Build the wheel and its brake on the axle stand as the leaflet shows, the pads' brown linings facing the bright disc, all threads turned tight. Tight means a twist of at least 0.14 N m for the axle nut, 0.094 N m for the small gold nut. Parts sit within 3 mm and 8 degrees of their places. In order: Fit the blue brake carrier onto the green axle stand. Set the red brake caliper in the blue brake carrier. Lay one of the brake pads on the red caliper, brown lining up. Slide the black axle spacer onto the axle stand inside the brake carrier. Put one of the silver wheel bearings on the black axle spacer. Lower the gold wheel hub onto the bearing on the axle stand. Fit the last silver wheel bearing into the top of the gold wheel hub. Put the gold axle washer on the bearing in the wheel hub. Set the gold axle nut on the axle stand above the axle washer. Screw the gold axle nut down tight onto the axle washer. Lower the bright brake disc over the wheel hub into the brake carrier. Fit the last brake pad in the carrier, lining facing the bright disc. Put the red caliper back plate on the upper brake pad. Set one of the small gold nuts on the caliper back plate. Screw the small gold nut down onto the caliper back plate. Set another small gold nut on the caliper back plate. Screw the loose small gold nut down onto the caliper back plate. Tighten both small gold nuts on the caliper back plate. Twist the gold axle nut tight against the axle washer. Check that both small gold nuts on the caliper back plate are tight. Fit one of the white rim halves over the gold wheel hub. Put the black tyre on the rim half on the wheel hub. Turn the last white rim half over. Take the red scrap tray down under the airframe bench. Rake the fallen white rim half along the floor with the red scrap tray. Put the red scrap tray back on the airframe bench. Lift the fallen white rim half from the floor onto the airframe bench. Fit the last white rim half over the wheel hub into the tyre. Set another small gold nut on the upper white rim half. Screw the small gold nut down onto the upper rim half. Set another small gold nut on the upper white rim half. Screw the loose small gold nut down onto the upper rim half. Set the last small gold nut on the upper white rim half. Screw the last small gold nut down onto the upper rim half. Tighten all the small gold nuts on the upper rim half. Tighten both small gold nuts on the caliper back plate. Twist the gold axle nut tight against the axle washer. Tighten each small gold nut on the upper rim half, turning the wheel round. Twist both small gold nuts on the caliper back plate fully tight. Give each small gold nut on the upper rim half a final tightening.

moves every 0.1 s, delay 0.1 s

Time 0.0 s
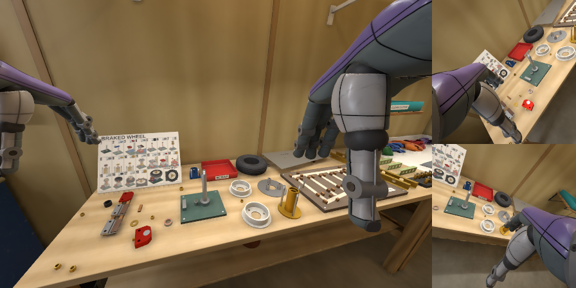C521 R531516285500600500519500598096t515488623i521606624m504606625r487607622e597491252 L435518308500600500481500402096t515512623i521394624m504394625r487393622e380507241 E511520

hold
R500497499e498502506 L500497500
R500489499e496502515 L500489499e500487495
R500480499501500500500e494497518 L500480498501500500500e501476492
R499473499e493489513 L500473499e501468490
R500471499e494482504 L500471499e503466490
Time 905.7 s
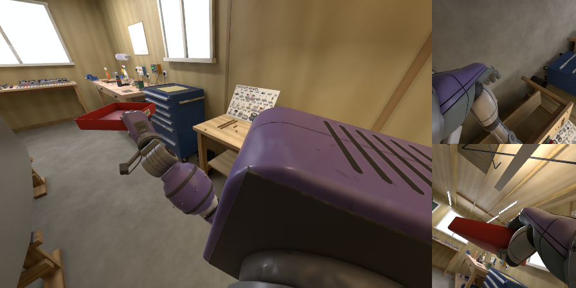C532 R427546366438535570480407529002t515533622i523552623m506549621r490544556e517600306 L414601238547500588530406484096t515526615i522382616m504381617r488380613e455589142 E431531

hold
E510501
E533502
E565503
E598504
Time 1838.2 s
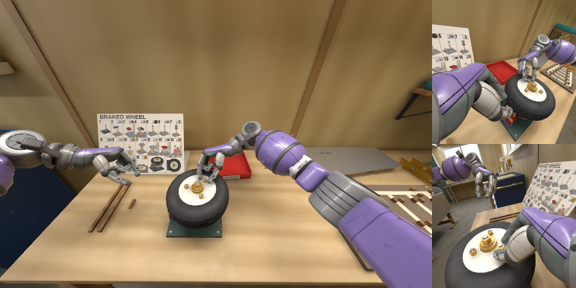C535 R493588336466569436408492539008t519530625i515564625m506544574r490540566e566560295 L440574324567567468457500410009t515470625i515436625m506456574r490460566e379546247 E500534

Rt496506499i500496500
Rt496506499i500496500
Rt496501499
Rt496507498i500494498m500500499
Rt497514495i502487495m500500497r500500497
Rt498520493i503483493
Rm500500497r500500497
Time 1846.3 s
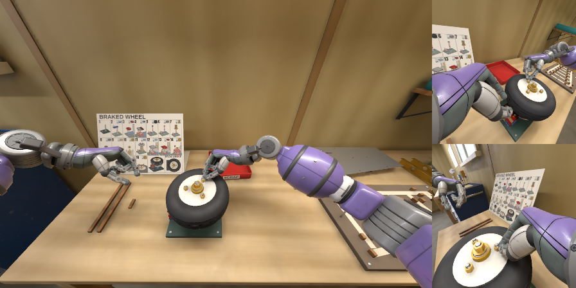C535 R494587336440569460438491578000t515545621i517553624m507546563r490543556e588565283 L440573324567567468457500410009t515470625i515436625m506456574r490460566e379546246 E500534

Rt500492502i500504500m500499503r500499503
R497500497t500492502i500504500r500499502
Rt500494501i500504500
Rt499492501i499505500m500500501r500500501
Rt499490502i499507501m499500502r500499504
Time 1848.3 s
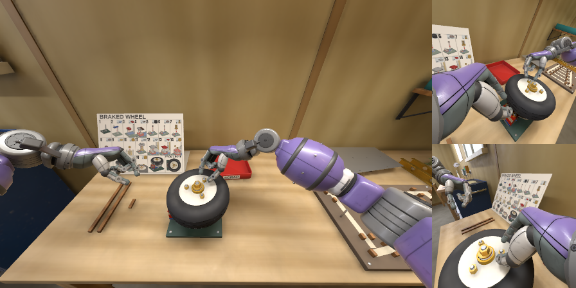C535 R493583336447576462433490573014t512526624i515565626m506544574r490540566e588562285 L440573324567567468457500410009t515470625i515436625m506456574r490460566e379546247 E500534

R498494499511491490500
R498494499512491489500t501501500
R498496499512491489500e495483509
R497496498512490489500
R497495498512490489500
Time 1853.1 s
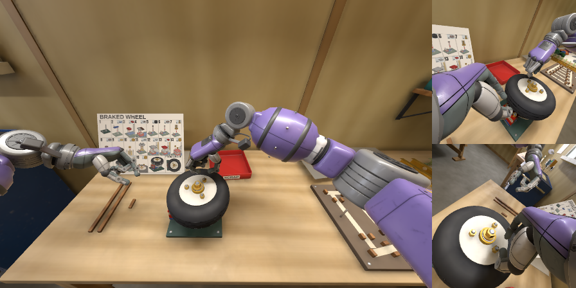C535 R492582335500600500400500498011t517528606i518566608m506543574r490540566e574547296 L440574324567567468457500410009t515470625i515436625m506456574r490460566e379546247 E500534

R500512500e501502499
R500515500
R500513500
R500509500
hold
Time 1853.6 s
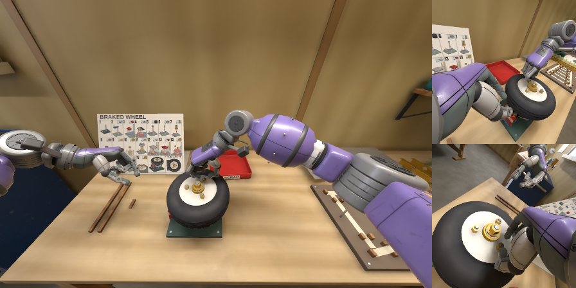C535 R492588335500600500400500498011t517528606i518566608m506543574r490540566e575549296 L440574324567567468457500410009t515470625i515436625m506456574r490460566e379546247 E500534

R500500500
hold
R500501500
R500505500500501500500
R500509500
R500509500500501500500
R500507500
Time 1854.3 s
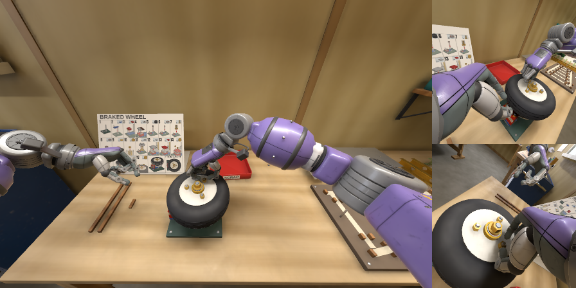C535 R492590335500600500400500498011t517528606i518566608m506543574r490540566e575550295 L440574324567567468457500410009t515470625i515436625m506456574r490460566e379546247 E500534

R500504500
hold
hold
Rt500503500i500497500
Rt500505500i500495500
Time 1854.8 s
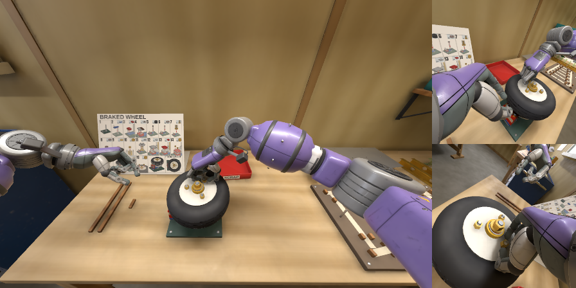C535 R492592335500600500400500499011t517528606i518566608m506543574r490540566e575551295 L440574324567567468457500410009t515470625i515436625m506456574r490460566e379546247 E500534

hold
Ri500495500
Ri500501500
Rt500499500i500500501
Rt501501498i501497498r500500499
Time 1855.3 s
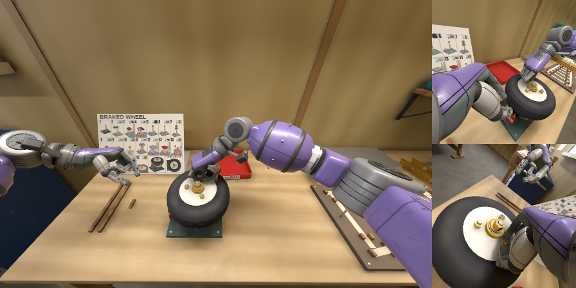C535 R492592335500600500400500499004t517533606i518561608m506543574r490540566e575551295 L440574324567567468457500410009t515470625i515436625m506456574r490460566e379546247 E500534

Rt501506496i501491496m500500497r500500497
Rt501510495i502489494
Ri502490496m500500497r500500497
Rm500500497r500500497
Rt501509496m500500497
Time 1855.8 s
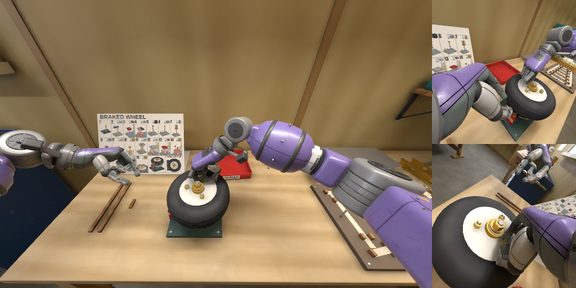C535 R492592335500600500400500499002t518534605i519558607m507543570r490540562e575551295 L440574324567567468457500410009t515470625i515436625m506456574r490460566e379546247 E500534

Rm500500497r500500497
Ri501490495m500500497
Rm500500497r500501497
R500500500500501500500
R500501500500506500500m500501498r500501498
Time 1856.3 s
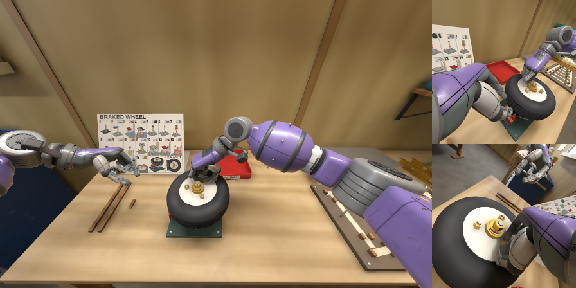C535 R492592335500600500400500499001t518534606i518558608m507543565r490541558e575551295 L440574324567567468457500410009t515470625i515436625m506456574r490460566e379546247 E500534

R500501500500512500500
R501501500500517500500
R501501500500520500500i502490494m500501499r500501499
R501501500500521500500
R501501500500522500500
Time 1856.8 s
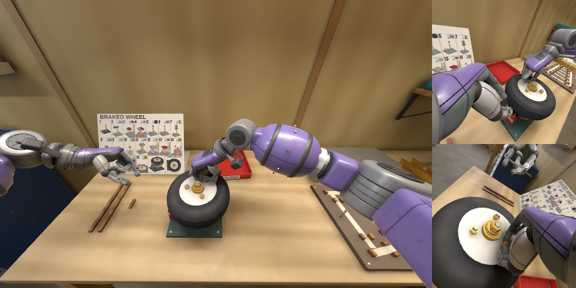C535 R492592335500600500403500525002t517534606i518558608m507545563r490542556e578552294 L440574324567567468457500410009t515470625i515436625m506456574r490460566e379546247 E500534

R500501500500519500500
R500501500500515500500e504498500
R500501500500509500500
hold
hold
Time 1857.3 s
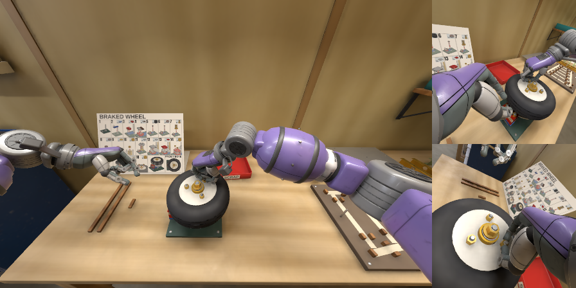C535 R492591335500600501413499549003t516534606i518558608m507545563r490543556e581551293 L440573324567567468457500410009t515470625i515436625m506456574r490460566e379546247 E500534

hold
Rt503512494i502488493
Rt504517490i504483488
Rt504518490i504482488
Rt504519489i504481488r500501500
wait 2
R500502499499506500500
R501502499499511500500
R501502499500516499500
R501502499500518499500
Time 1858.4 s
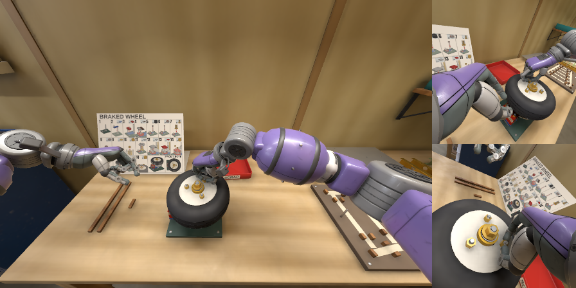C535 R492591335499600500418499557003t515534606i519558608m507545563r490543556e581551293 L440573324567567468457500410009t515470625i515436625m506456574r490460566e379546247 E500534

R501502499500513500500
hold
R500502500t507520489i504481487
hold
R500502500499501499500
R500502499499506499500
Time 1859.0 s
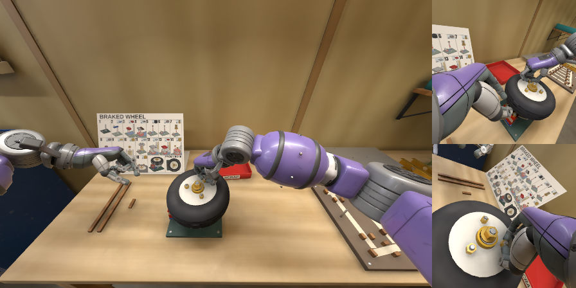C535 R492591335500600501427499569002t515534606i518558608m507545563r490543556e581552293 L440573324567567468457500410009t515470625i515436625m506456574r490460566e379546247 E500534

R501502499500512500500
R501502498500517500500
R500502498500519500500
R499502498500513500500
hold
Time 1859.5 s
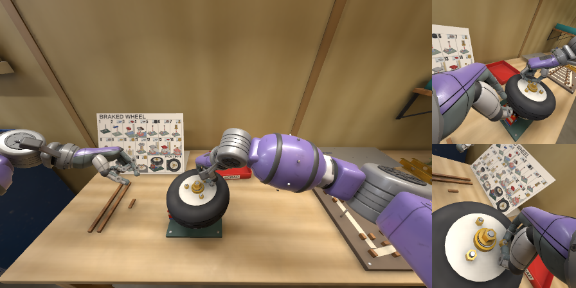C535 R493591335500600500444499583002t516535606i518558608m507545563r490543556e579553293 L440573324567567468457500410009t515470625i515436625m506456574r490460566e379546247 E500534

hold
hold
Rt503510495i502490494
R497501498t499500500i500499500
Rt500499500i500501500
Rt500498500i500502500
